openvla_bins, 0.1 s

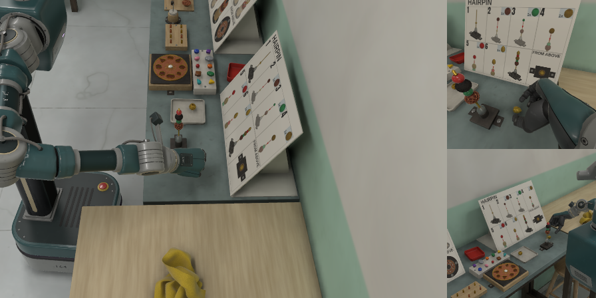R -95 28 1319, -11 12 99, 99 -2 11, 18, tips 15 24 124, 15 70 125, 6 43 75, -10 40 65, -22 39 60. Base. Camera 1069, 8 -66 -75

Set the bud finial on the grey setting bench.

128 132 129 131 129 131 47 128 128 128 128 128 128 128 128 128 128 128 128 128 128 128 128 128 128
